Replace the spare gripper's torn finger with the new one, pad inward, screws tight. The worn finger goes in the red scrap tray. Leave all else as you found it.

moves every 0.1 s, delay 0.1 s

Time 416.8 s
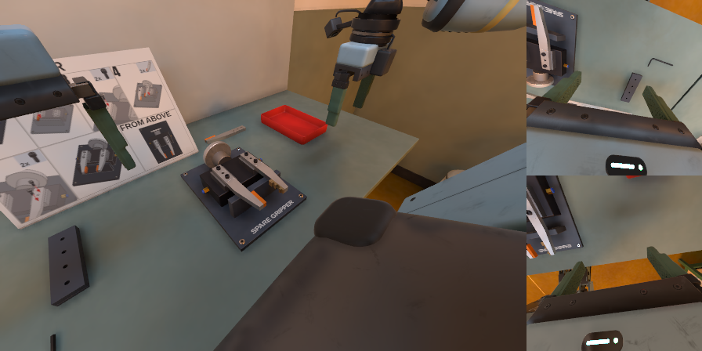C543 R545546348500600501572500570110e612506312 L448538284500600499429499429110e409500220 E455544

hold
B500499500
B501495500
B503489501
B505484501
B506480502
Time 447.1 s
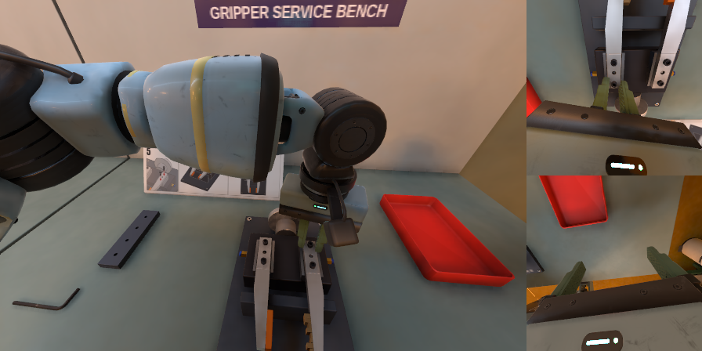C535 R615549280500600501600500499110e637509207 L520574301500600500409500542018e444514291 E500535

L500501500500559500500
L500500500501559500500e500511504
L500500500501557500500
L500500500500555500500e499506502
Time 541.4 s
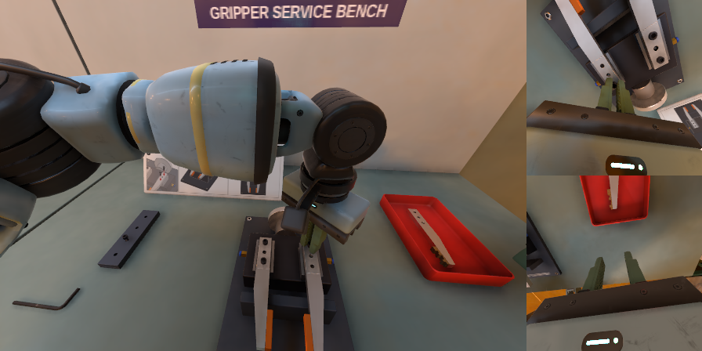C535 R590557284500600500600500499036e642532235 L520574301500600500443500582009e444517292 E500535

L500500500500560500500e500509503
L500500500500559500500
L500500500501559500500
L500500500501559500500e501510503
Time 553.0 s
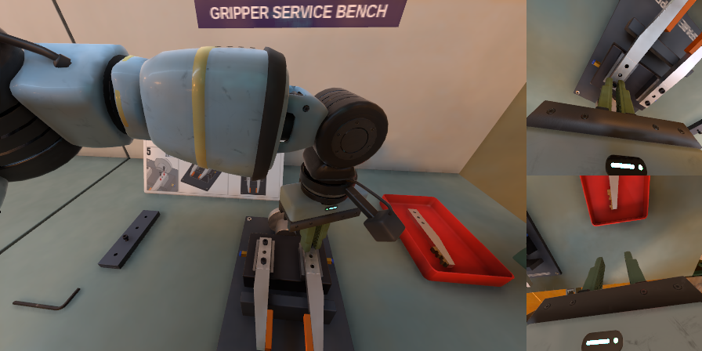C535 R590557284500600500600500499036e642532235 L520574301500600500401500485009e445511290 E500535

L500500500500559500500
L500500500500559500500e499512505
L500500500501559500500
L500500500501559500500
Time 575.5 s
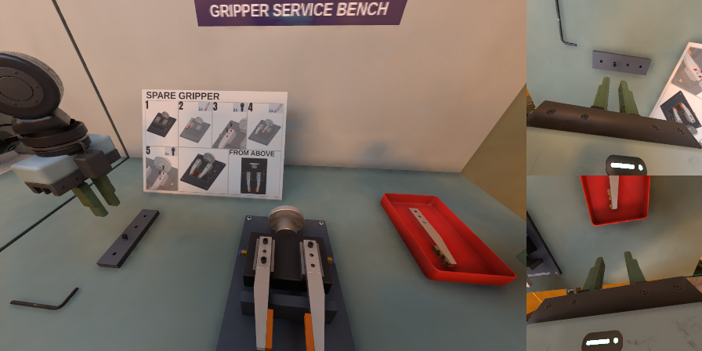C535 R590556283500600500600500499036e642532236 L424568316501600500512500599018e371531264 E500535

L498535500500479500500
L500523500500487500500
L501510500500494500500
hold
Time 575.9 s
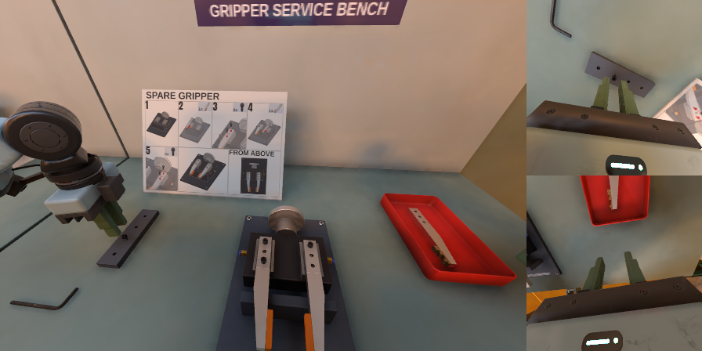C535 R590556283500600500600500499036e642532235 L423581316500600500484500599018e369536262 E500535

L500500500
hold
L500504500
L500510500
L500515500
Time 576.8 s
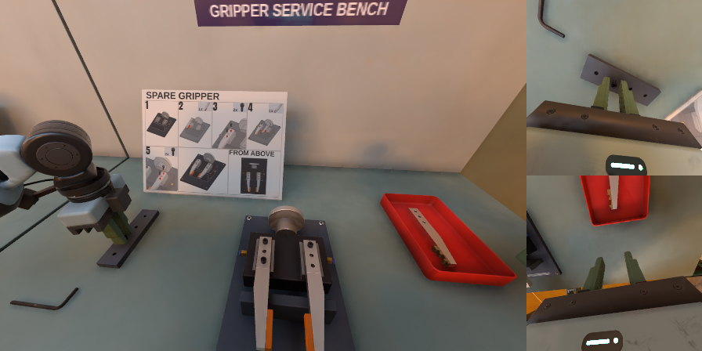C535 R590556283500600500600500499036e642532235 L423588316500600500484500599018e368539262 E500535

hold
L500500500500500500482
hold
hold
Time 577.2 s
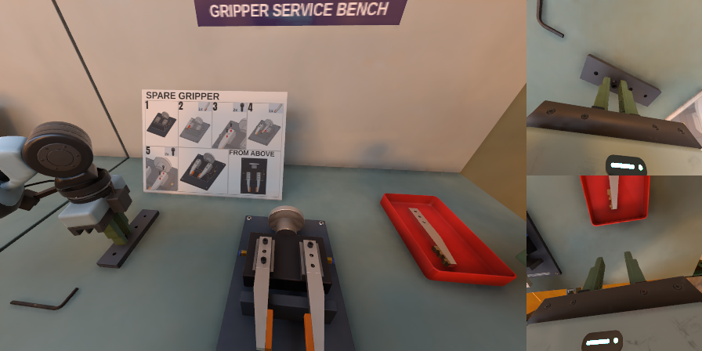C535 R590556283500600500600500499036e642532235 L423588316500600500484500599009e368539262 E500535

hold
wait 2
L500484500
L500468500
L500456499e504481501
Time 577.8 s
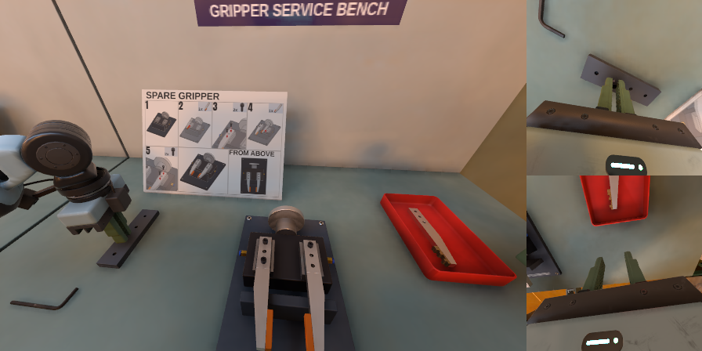C535 R590556283500600500600500499036e642532235 L423586316500600500484500599009e368538262 E500535

L503452499500498500500
L513454497500492500500
L526462493499484500500
L538477490499475500500
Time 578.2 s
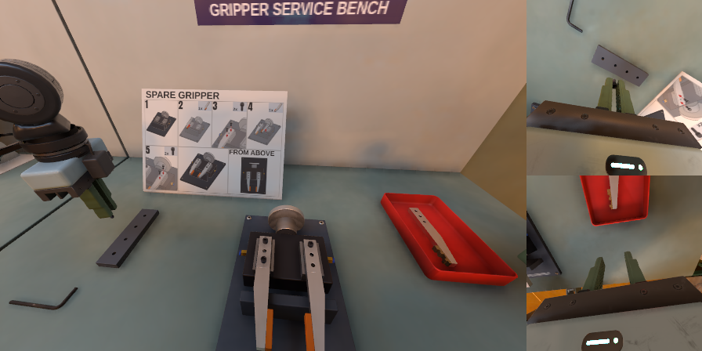C535 R590556283500600500600500499036e642532236 L425566315501600500479500598009e371529263 E500535

L546490489500469500500e521483518
L550497488500467500500e524483519
L550500488499467500500e527482519
L550501488499467499500
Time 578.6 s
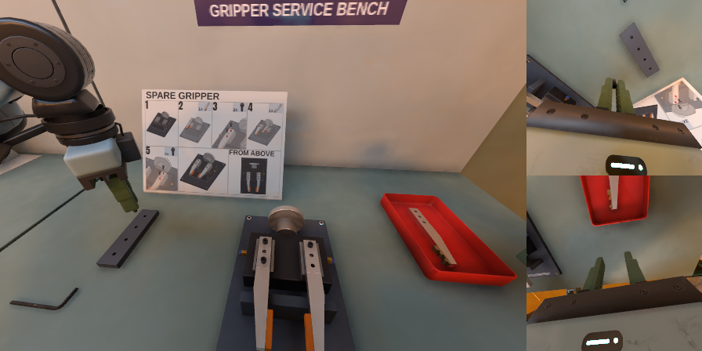C535 R590556283500600500600500499036e642532236 L444559310500600501440499580009e380522271 E500535

L551500488500467499500
L550500488500467499500
L550500487500466499500e537481514
L550500488500466499500e539480512
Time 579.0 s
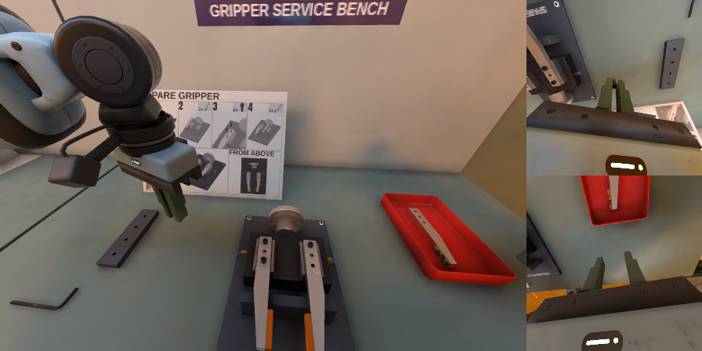C535 R590556283500600500600500499036e642532236 L466559305500600500409500541009e395515279 E500535

L550500488500467500500e542482511
L550500488500467500500e544482508
L550500488500466499500e543489508
L550500488500466499500e544496509
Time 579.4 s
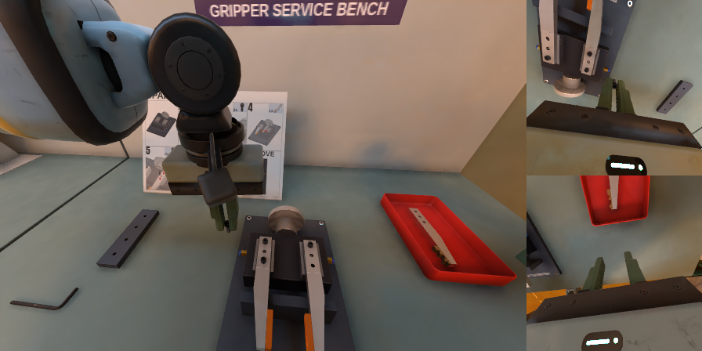C535 R590556283500600500600500499036e642532235 L488560300499600500400499492009e413506284 E500535

L550500487500467499500
L549501488500467499500e546497503
L545504489500467499500e543502503
L532511492500471499500
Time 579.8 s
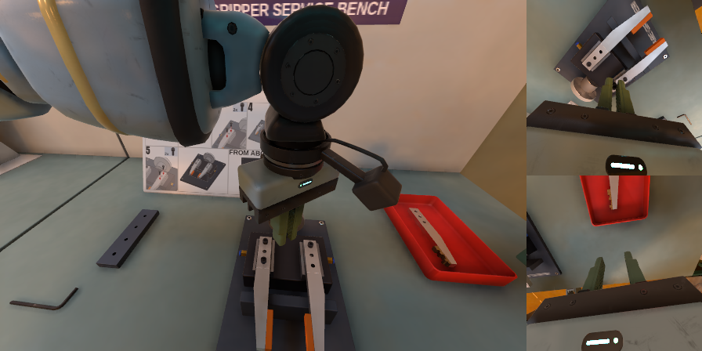C535 R590556283500600500600500499036e642532236 L510559294500600500417500445009e434504286 E500535

L518516496500477500500
L507512499500487500500
hold
hold
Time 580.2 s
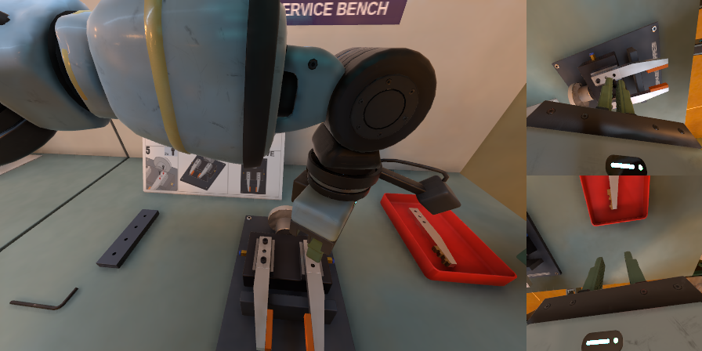C535 R590556283500600500600500499036e642532235 L520565292499600500440499420009e443505287 E500535

hold
hold
L500505500
L500511500
L500513500
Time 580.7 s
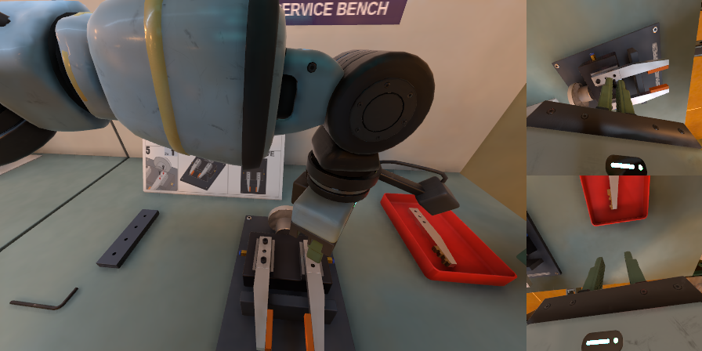C535 R590556283500600500600500499036e642532236 L520565292500600500440500420009e443506287 E500535

L500511500
L500506500
hold
hold
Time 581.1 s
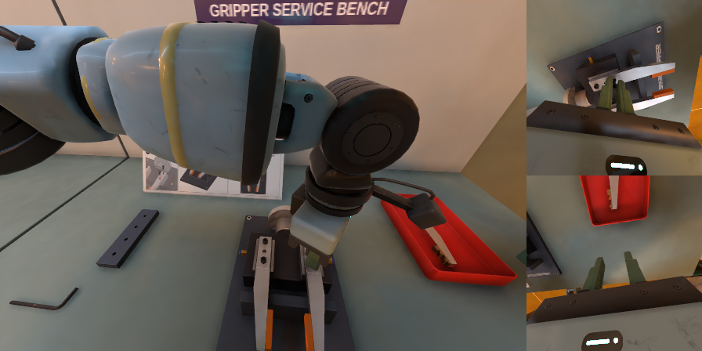C535 R590556283500600500600500499036e642532235 L520570292500600500440500420009e443508288 E500535

L500503500500490500500
L500505500500479499500
L500506499500476499500
L500505500500478500500e502493496
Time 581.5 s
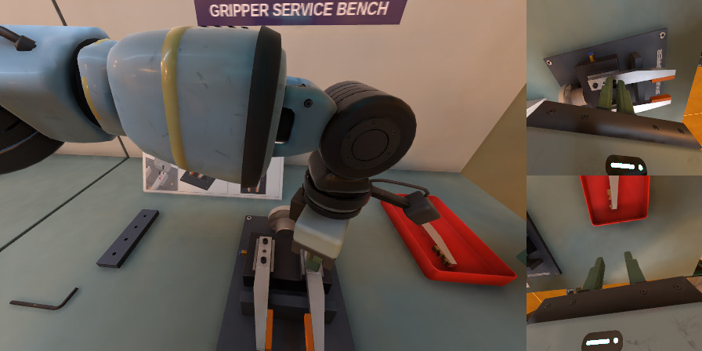C535 R590556283500600500600500499036e642532235 L520571292500600500453500412009e443507288 E500535

L500504500500487500500
hold
hold
L500500500500525500500
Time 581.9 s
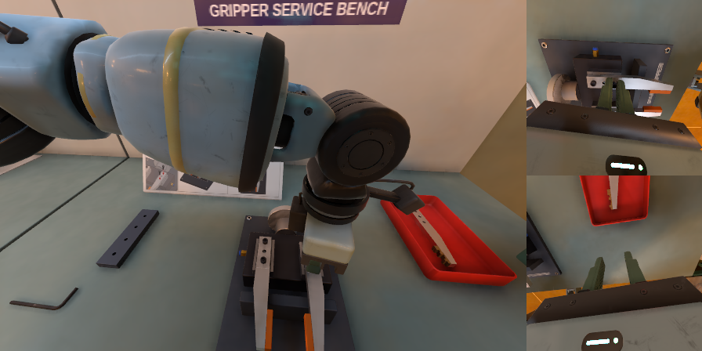C535 R590556283500600500600500499036e642532235 L520573292500600500472500404009e443505287 E500535

L500500500500550500500
L500500500500558500500e498516508
L500500500500559500500
L500500500500559500500
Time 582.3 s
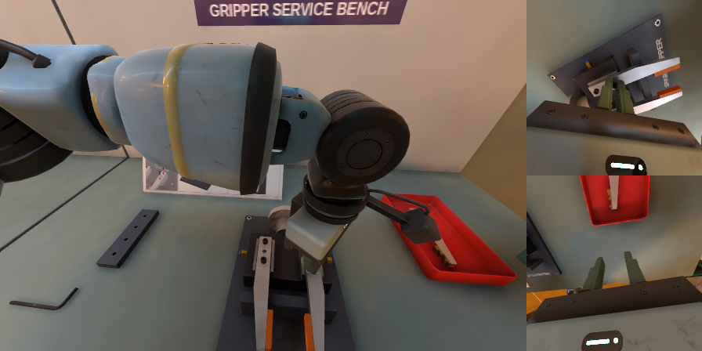C535 R590556283500600500600500499036e642532235 L520573292500600500424500436009e443510289 E500535

L500500500500559500500e500514506
L500500500500559500500
L500500500501559500500
L500500500501559500500e501511504
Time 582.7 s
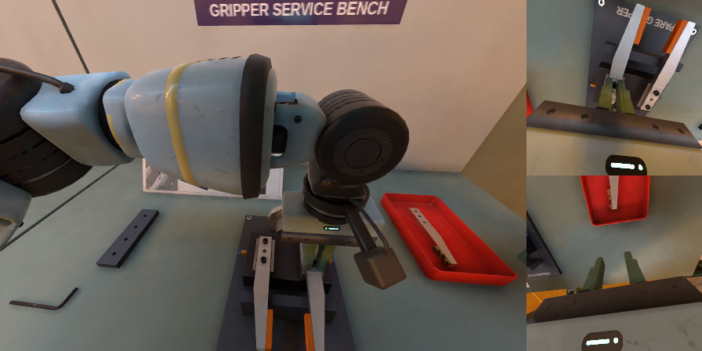C535 R590556283500600500600500499036e642532235 L520573292500600499402500519009e442517292 E500535

L500500500500559500500
L501500500500559500500
L501500500500559500500e502511503
L501500500500559500500
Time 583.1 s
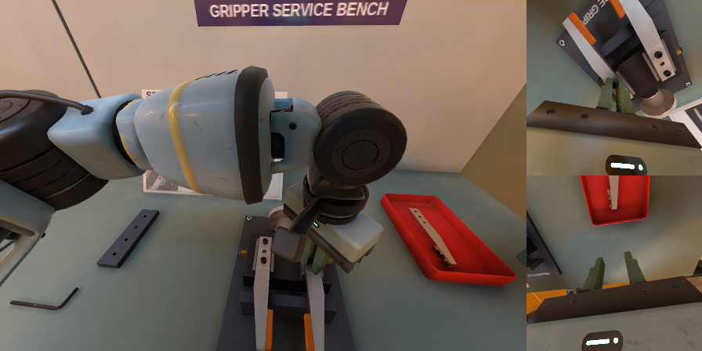C535 R590556283500600500600500499036e642532235 L520573292500600500453500588009e443524294 E500535

L501500500501560500500
L501500500501560500500e502509502
L501500500500559500500
L501500499500559500500e500509502
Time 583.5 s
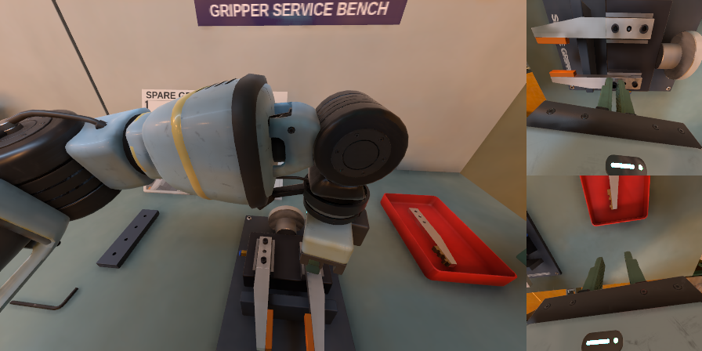C535 R590556283500600500600500499036e642532235 L520573292500600500540500591009e444528295 E500535

L501500499500559500500
L500500499500559500500e500506501
L500500499500560500500
L500500499500560500500
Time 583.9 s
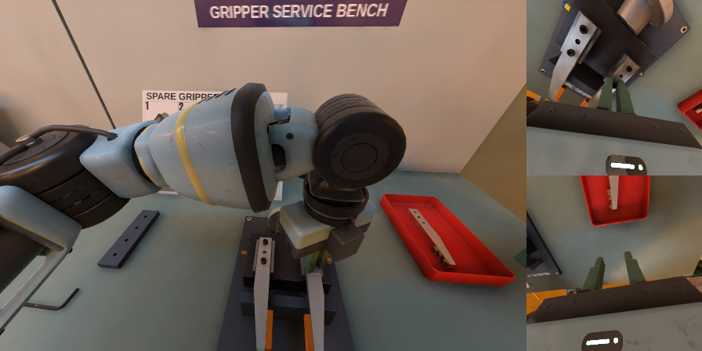C535 R590557284500600500600500499036e642532235 L520573292500600500596500526009e444532296 E500535

L500500499500559500500e501507501
L500500499500559500500
L500500499500559500500
L500500499500559500500e500506501
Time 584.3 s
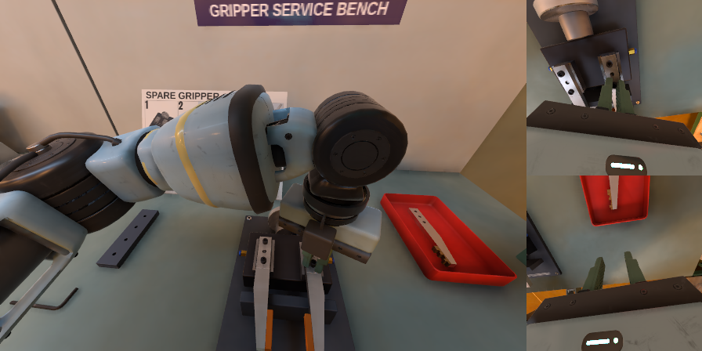C535 R590556283500600500600500499036e642532235 L520573292500600500581500441009e445535297 E500535

Re500500500 L500500499500555500500
L500500499500535500500
hold
L500500500500502500500
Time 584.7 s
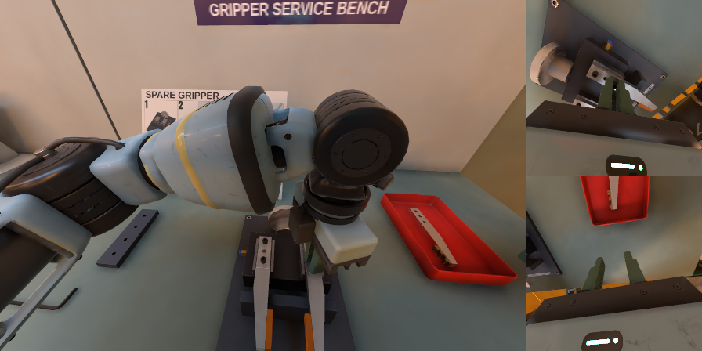C535 R590556283500600500600500499036e642532235 L520573292500600500520500402009e445536297 E500535

hold
hold
L500500500500475500510e499491499
L500500500500450500500
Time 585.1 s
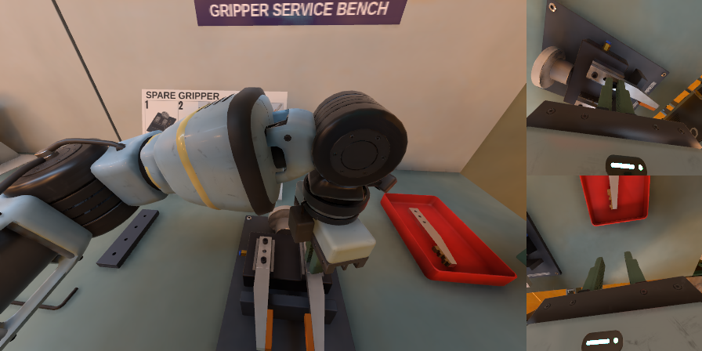C535 R590556283500600500600500499036e642532235 L520573292500600500518500402009e445536297 E500535

Re500501500 L500500500500441500500e497491499
L500500500500441500500
L500499500500441500500
L500499500500440500500e499489498
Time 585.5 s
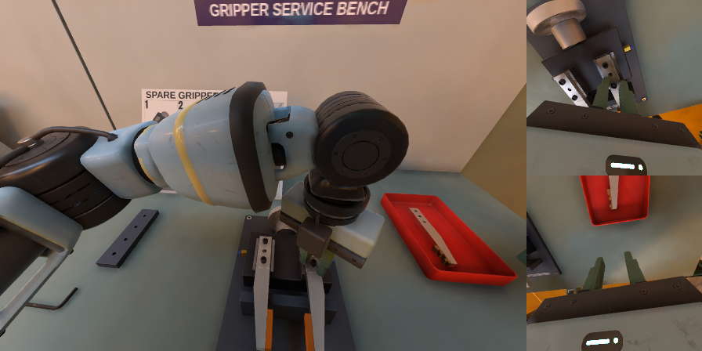C535 R590556283500600500600500499036e642531235 L520573292500600500584500445019e444532296 E500535

L500500500500440500500
L500500500500441499500
L500500500500441499500e498490498
L500500500499441500500
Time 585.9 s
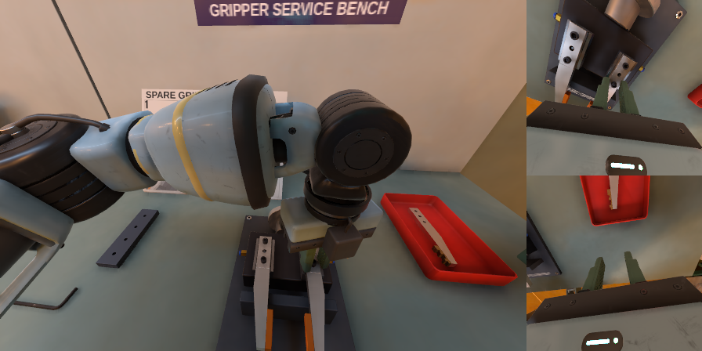C535 R590556283500600500600500499036e642531235 L520573292500600501595500531019e444529296 E500535

L500500500499441500500
L500500500500441500500e498489497
L499499500500440500500
L500499500500441500500e498486496
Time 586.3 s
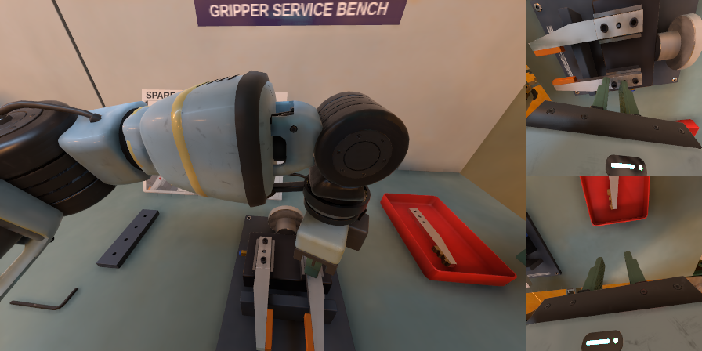C535 R590556283500600500600500499036e642532235 L520573292500600500535500594019e443524294 E500535

L500500500499441500500
L500500500499440499500
L500500500500441499500e499486495
L500500500500441500500
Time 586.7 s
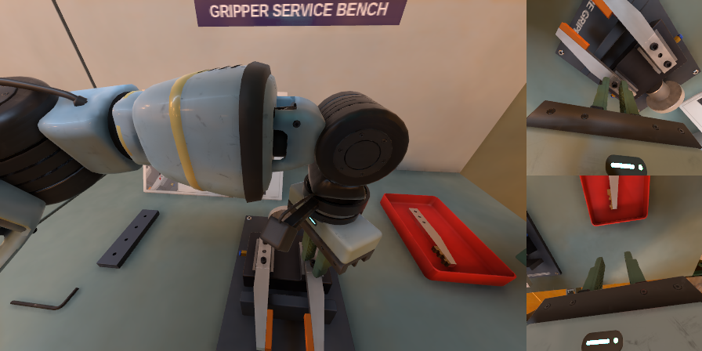C535 R590556283500600500600500499036e642532235 L520573292500600500449500586019e443519293 E500535

L500499499499441500500
L500499500499441500500e501486494
L500500500500441500500
L501500500500441500500e502482491
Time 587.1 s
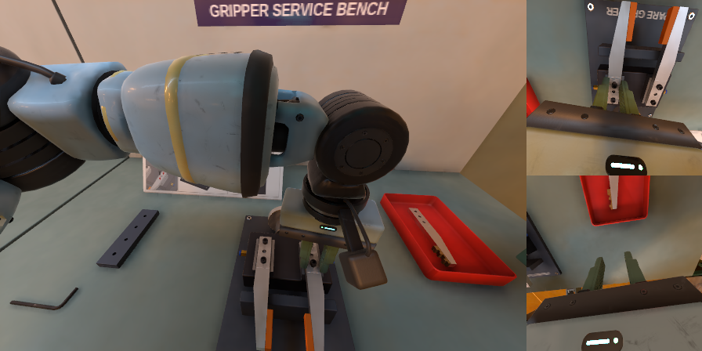C535 R590556283500600500600500499036e642532235 L519573292500600499401500514019e443513290 E500535

L500500500500441500500
L500499500500440500500
L500500500500441499500e503481489
L500500500500445499500
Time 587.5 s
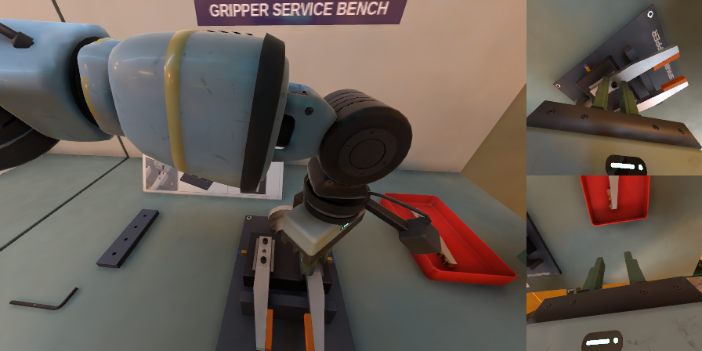C535 R590556283500600500600500499036e642531235 L520572292500600500428500431019e444505287 E500535

L500500500500465500500
L500500500
hold
hold
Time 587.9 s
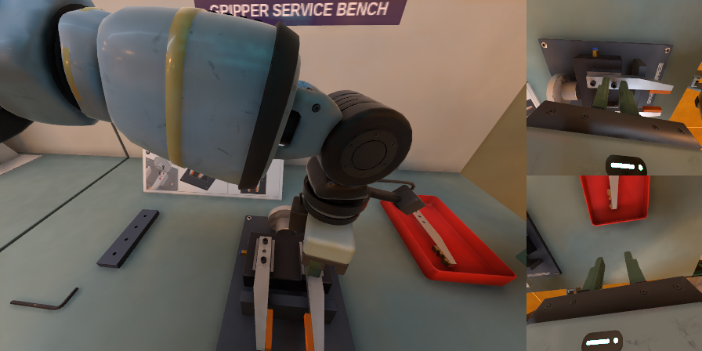C535 R590556283500600500600500499036e642532235 L520573292500600500472500404019e445501284 E500535

L500500500500525500481
L500500500500550500500e496515510
L499500500500558500500
L500500500500559500500e497518510
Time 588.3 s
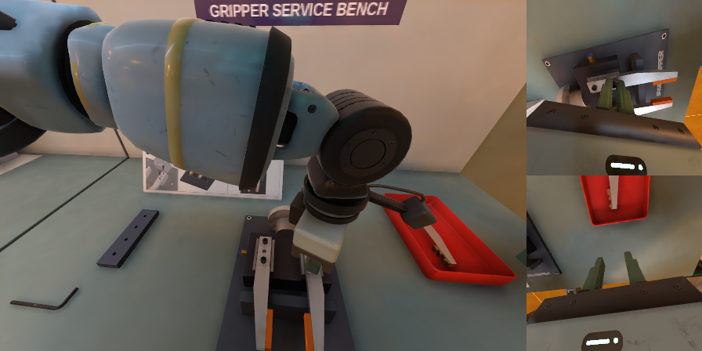C535 R590556283500600500600500499036e642532235 L520573292500600500440500420009e444504286 E500535

L500500500500559500500
L500500500501559500500e498516508
L500500501501560500500
L500500501500559500500e500514506
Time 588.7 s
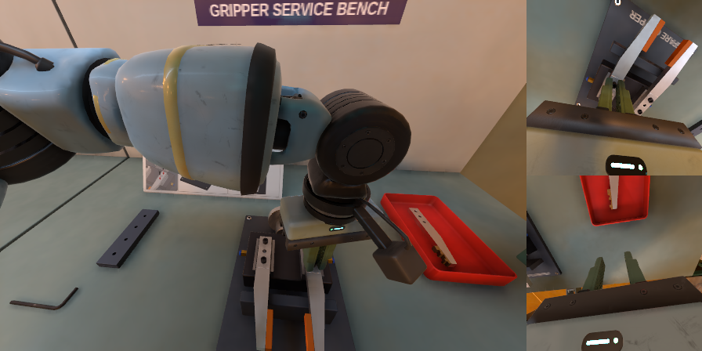C535 R590556283500600500600500499036e642532235 L520573291500600500400500497008e443512290 E500535

L501500501500559500500
L501500500500559500500e501513505
L501500500500559500500
L501500500500559500500e501512504
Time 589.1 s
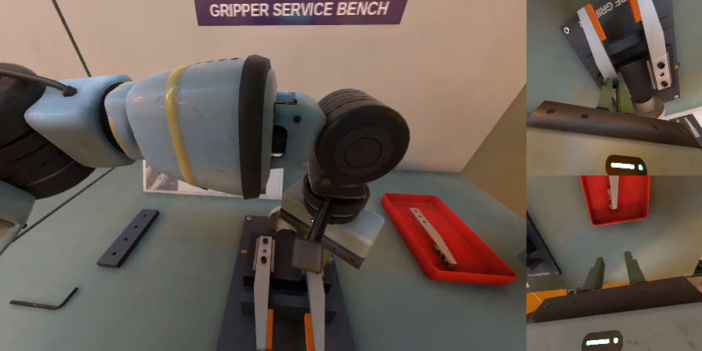C535 R590556283500600500600500499036e642531235 L519573292500600500435500576008e443518293 E500535

L501500500500560500500
L501500500500559500500e501510503
L501500500500559499500
L501500499500559499500
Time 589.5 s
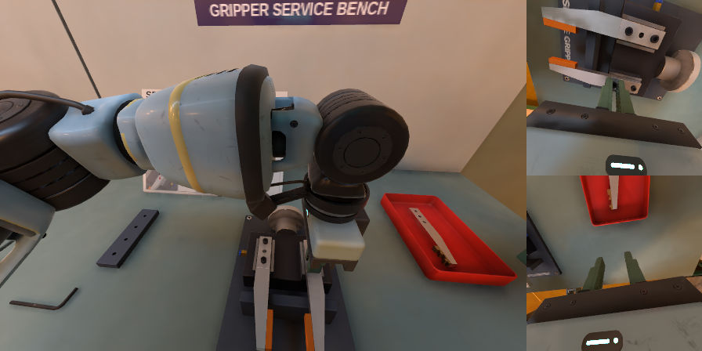C535 R590556283500600500600500499036e642531235 L519573292499600500519500598008e443523294 E500535

L501500499500560500500e502509502
L501500499501560500500
L501500499501559500500
L501500499500559500500e502510502
